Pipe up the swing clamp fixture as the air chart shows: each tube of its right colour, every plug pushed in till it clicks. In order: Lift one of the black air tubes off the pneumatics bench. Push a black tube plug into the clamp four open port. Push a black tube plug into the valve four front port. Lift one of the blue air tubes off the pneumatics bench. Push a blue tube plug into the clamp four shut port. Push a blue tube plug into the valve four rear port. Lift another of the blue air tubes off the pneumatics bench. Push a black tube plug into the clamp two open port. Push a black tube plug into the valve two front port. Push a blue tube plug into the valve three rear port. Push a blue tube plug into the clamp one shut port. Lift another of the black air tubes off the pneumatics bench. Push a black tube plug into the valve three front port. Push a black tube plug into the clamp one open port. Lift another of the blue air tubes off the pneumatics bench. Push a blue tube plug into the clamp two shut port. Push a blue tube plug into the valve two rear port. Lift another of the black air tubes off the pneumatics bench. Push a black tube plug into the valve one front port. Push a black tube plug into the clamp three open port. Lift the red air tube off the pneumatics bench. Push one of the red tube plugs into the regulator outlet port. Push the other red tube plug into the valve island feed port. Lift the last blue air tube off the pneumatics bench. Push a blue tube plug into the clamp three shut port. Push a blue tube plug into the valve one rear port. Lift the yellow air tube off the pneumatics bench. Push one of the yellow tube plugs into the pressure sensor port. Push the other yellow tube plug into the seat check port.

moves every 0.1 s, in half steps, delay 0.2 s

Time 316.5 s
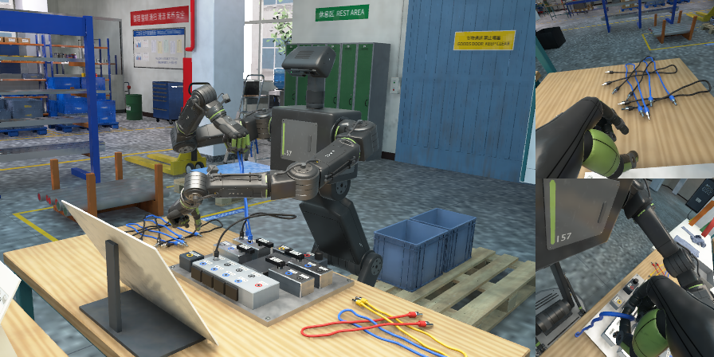C513 R473574648507599512587500450000t516539606i520548608m506545563r490543556l478542551e423570708 L444622613525587543586500449015t515474624i515431626m506457574r490460566l478462559e527578585

R451504462491520507500
R456504457491520507500
R461506457493520508500
R465508458493520508500
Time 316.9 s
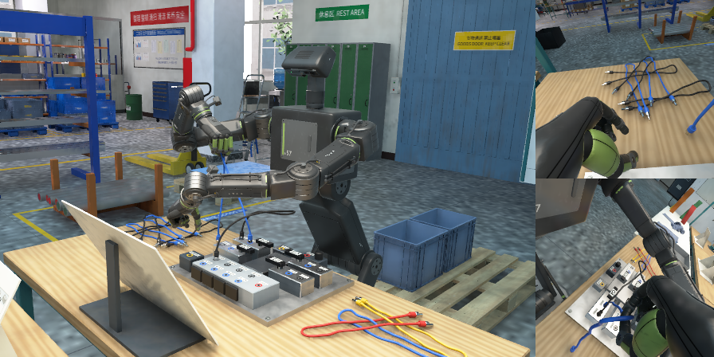C513 R459576639503600504577500436000t516539606i520548608m506545563r490543556l478542551e422570709 L444622614525587543586500449015t515474624i515431626m506457574r490460566l478462559e527578585

R470508462493514506500
R474508466
R481508471
R485508477e501494486
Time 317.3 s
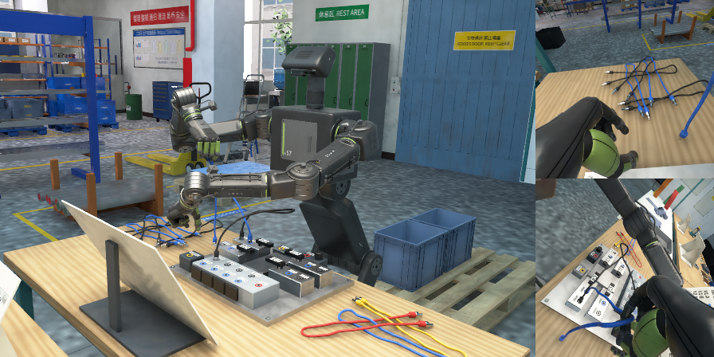C513 R452578630500600500570500429000t516539606i520548608m506545563r490543556l478542551e423570707 L444622614525587543586500449015t515474624i515431626m506457574r490460566l478462559e527578585

R493504495
R503500514
R513498533500500500500
R519498544
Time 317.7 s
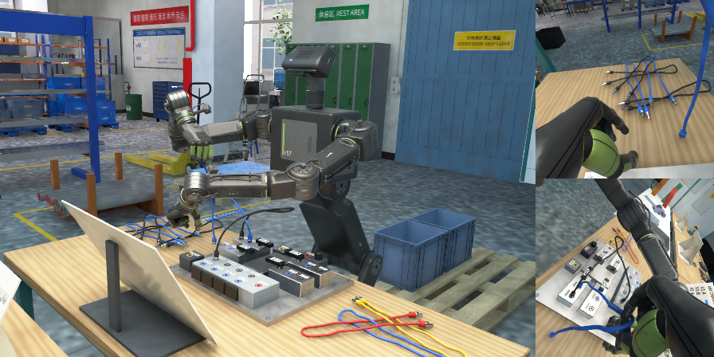C513 R449579628500600500570500429000t516539606i520548608m506545563r490543556l478542551e423570707 L444622613525587543586500449015t515474624i515431626m506457574r490460566l478462559e527578585

R522500549
R524500548
R523500545
R522498543
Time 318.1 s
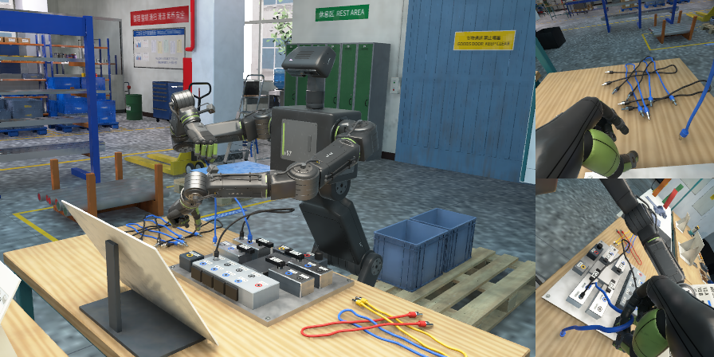C513 R453580637500600500570500429000t516539606i520548608m506545563r490543556l478542551e422571715 L444622614525587543586500449015t515474624i515431626m506457574r490460566l478462559e527578585

R519498533
R515498521
R509498510
hold
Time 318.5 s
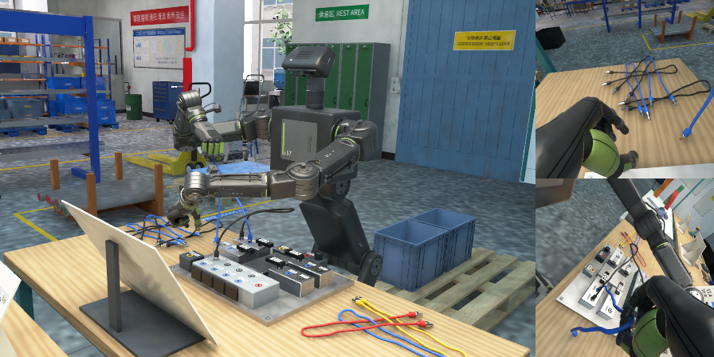C513 R457580645500600499570500429000t516539606i520548608m506545563r490543556l478542551e422572722 L444622614525587543586500449015t515474624i515431626m506457574r490460566l478462559e527578585

hold
L511500517498486506500
L516502536496474511500
L522504543495470513500
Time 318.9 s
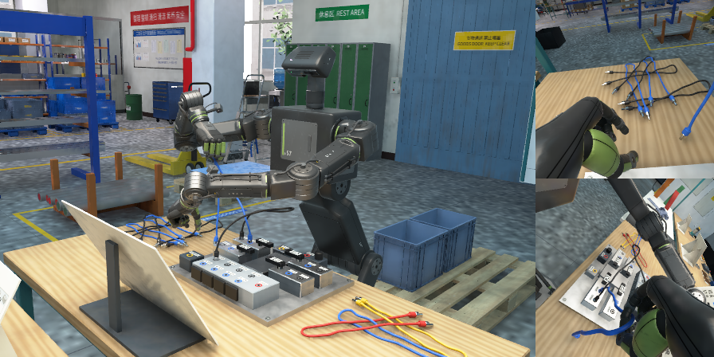C513 R457580646500600500570500429000t516539606i520548608m506545563r490543556l478542551e422572722 L444622614524587543587500451015t515474624i515431626m506457574r490460566l478462559e529579583

L522500543497468514500
R504498501 L521502545496468511500
L519502546496470511500
L521504547496470511500
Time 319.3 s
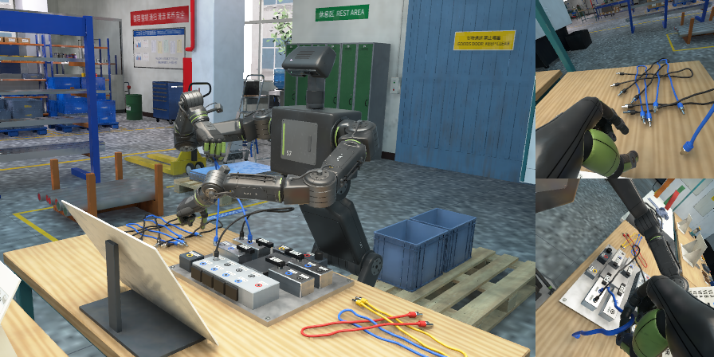C513 R457580646500600500570500429000t516539606i520548608m506545563r490543556l478542551e422572722 L447624623506590543596507472015t515474624i515431626m506457574r490460566l478462559e542581575

L523508545494470510500e519498490
L526512544492470510500e515518499
L527516541492470510500e517546511
L529520535492470510500e517564522
